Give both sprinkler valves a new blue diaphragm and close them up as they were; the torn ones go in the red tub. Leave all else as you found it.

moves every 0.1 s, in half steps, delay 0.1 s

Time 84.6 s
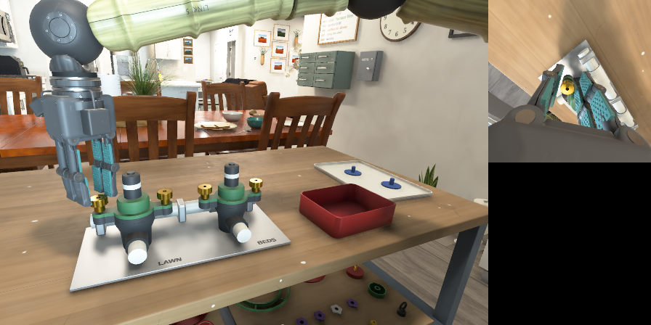C518 R440545353500600500561500579031e553460379

R513502506501610498500e504460483
R510502503500594500488e503466484
R507502503500554500500e503482493
R502498501500502500500
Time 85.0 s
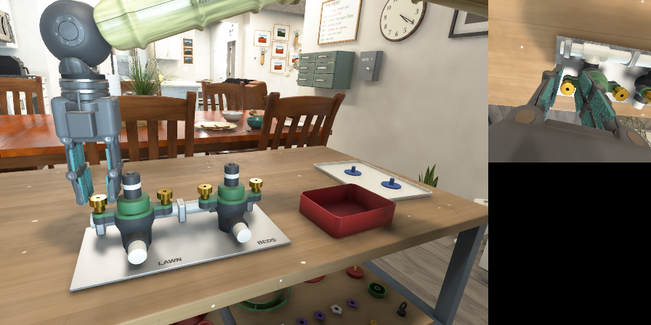C518 R442545354500600500598500519027e554453377

R494500498500446500500
R489500494500408500500
R489498491500392500500
R490498490500390500500
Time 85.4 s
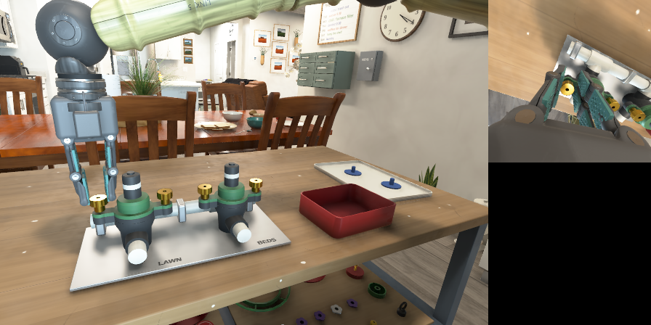C518 R440545353500600500581500559025e554456378

R493498489499390502500
R496498486497390500500
R499500486497392500500
R501500486497392500500e500522510
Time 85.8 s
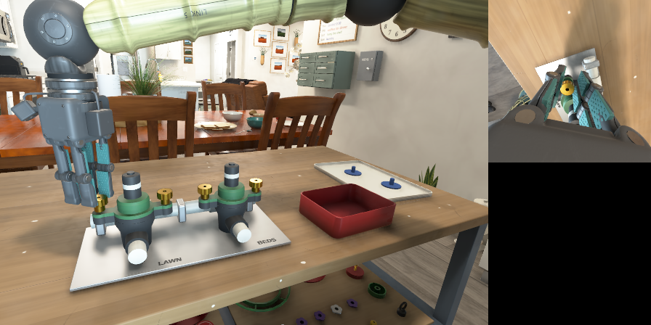C518 R439545351500600501512499599025e553463380

R503498487497392500500
R506498487498392499500
R509498489498392499500
R510498490497392500500
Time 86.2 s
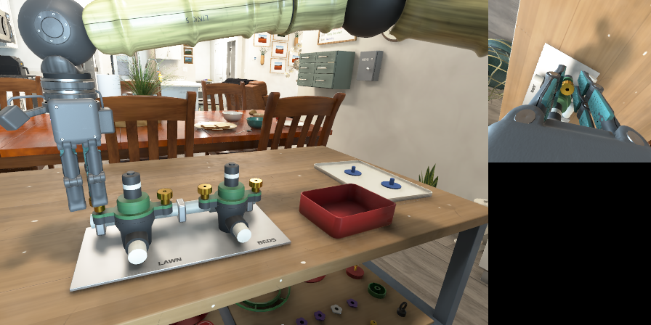C518 R440545348500600501437499577025e553467382

R513498493498392499500
R514498496498392499500
R514498499498392499500
R514498501498392499500
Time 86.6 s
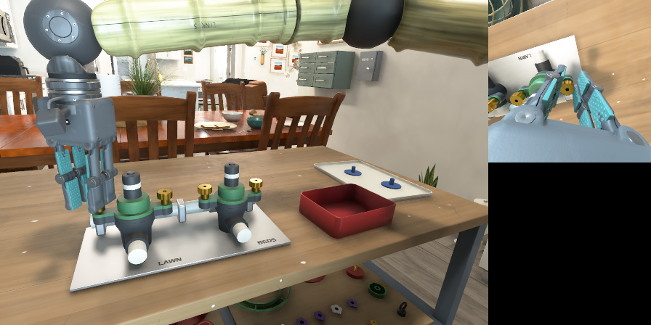C518 R442545347500600500400500507025e554472386

R513498503501394498510
R510498503501420498506
R504500501500460500500
R498502499500514500500
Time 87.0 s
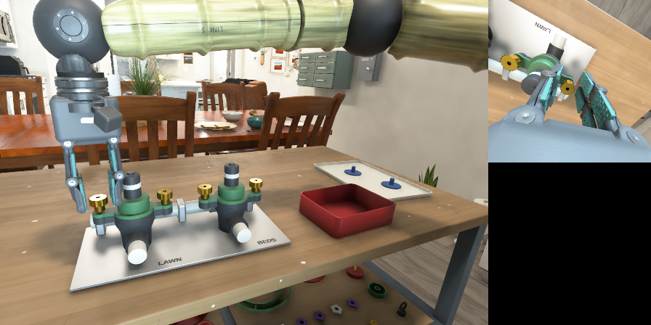C518 R445545347500600500417500445031e556475389

R493498497501566498500
R489496494500598497500e491476480
R488498496500606500500
R486498501500608500500
